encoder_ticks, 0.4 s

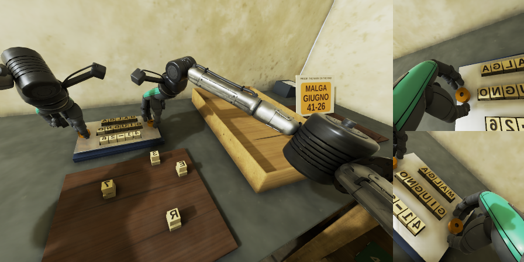R joints 108 19 -74 66 76 -63 20, 720 11 44, -6 13 -99, 88 48 1, 36, tips 15 21 124, 24 72 126, 6 72 125, -10 41 63, -21 39 57. L joints 129 46 -103 97 64 -77 91, 679 204 46, 8 -12 -99, -83 -56 0, 35, tips 15 -21 124, 24 -72 125, 6 -72 125, -10 -41 64, -21 -38 57. Torso joints 78. Base. Head -13 14. Camera 259 -21 328, 79 -22 -58, -21 -97 9
3274,2261,1201,2796,2916,1328,2277,36,15,21,124,24,72,126,6,72,125,-10,41,63,-21,39,57,3512,2568,872,3147,2781,1168,3085,35,15,-21,124,24,-72,125,6,-72,125,-10,-41,64,-21,-38,57,78,0,0,2048,1898,2208

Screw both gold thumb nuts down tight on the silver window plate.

3276,2158,1265,2535,3136,1247,1754,36,14,21,124,24,72,125,6,73,126,-10,41,65,-21,39,60,3514,2448,851,3053,2809,986,3362,35,15,-21,124,24,-72,125,5,-71,125,-10,-40,66,-21,-39,59,79,0,0,2048,1897,2208
